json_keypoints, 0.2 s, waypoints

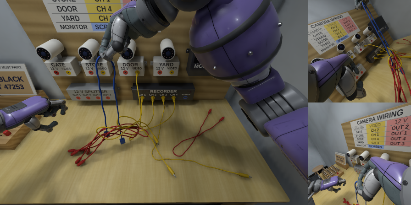R 460 117 392, -23 63 -74, 94 34 0, 0, tips 18 38 107, 19 51 108, 7 45 62, -10 43 56. L 460 310 182, 38 -21 -90, -79 42 -44, 13, tips 17 -27 106, 17 -66 108, 6 -43 74, -10 -40 66. Base. Head 0 43. Camera 177 0 515, 74 0 -68, 0 -100 0
{"right": {"points": [487.6, 41.3, 480.6, 450.6, 113.4, 391.6, 469.4, 120.3, 391.6], "thumb": [17.9, 38.5, 106.8], "index": [19.4, 50.9, 108.5], "middle": [6.5, 44.9, 62.4], "ring": [-9.9, 43.0, 55.6]}, "left": {"points": [414.3, 334.6, 289.5, 447.5, 316.8, 174.4, 473.5, 302.9, 188.7], "thumb": [17.2, -27.0, 105.9], "index": [17.3, -66.3, 108.1], "middle": [6.3, -43.3, 74.1], "ring": [-10.1, -40.3, 66.1]}, "base": [0.0, 0.0, 0.000], "head": [-0.001, 0.742]}

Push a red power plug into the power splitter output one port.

{"right": {"points": [487.8, 41.7, 480.5, 450.8, 113.5, 391.2, 469.6, 120.3, 391.1], "thumb": [18.9, 50.9, 99.2], "index": [21.5, 39.5, 100.3], "middle": [6.5, 45.0, 62.3], "ring": [-9.9, 42.7, 55.2]}, "left": {"points": [414.2, 334.6, 289.6, 447.3, 316.9, 174.4, 473.5, 302.9, 188.8], "thumb": [17.3, -27.2, 106.6], "index": [16.9, -66.6, 107.7], "middle": [6.3, -43.6, 73.7], "ring": [-10.2, -40.5, 65.3]}}
